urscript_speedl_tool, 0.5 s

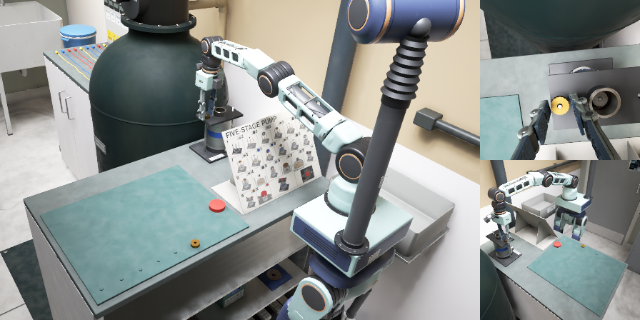R -70 778 1517, -4 100 5, 65 -1 76, 37. Base. Camera 974, 5 55 84, 100 -8 0

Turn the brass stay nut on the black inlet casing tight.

speedl(in_tool([0.000, 0.000, 0.001, -0.01, 0.01, -2.10]), a=5)
rq_move(187)
set_base([0.000, 0.000, 0.000])
